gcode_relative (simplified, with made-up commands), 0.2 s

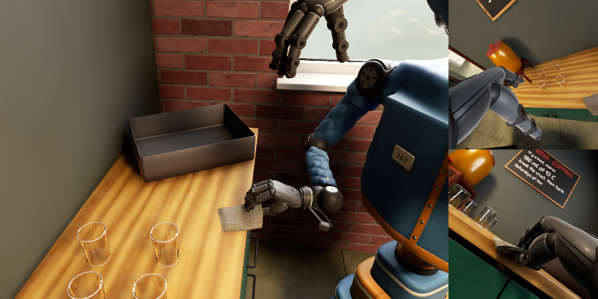R 487 -195 18, 79 -31 -53, 49 -19 85, 11, tips 17 31 124, 24 57 125, 6 59 125, -14 58 121. L 510 14 497, 0 0 -100, -100 0 0, 96, tips 17 13 122, 29 -106 123, 6 -107 125, -18 -107 121. Camera 847 452 656, -34 -79 -52, -92 39 0

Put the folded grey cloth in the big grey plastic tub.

T1 G91 G1 X1.1 Y-0.6 Z0.7 A0.0 B0.0 C0.0 S0.0
T1 M100 (thumb) 0.0 3.8 0.0
T1 M100 (index) -0.4 -4.6 0.2
T1 M100 (middle) 0.0 -3.0 0.1
T1 M100 (ring) 1.4 -4.8 0.1
